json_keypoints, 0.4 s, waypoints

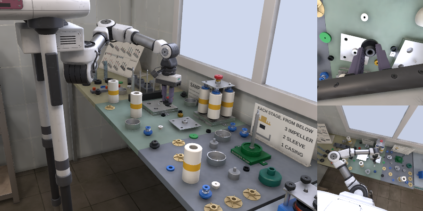R 626 -49 134, 0 -1 -100, -41 91 -1, 25. Base. Camera -38 -1109 588, 47 80 -36, 87 -49 4
{"arm": {"points": [625.2, -48.0, 253.7, 634.8, -69.9, 134.0, 616.4, -28.8, 133.5]}, "base": [0.0, 0.0, 0.000]}

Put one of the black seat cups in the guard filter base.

{"arm": {"points": [684.7, 80.2, 252.4, 701.6, 67.3, 132.4, 668.4, 93.1, 132.3]}, "base": [-0.1, 0.2, 0.000]}
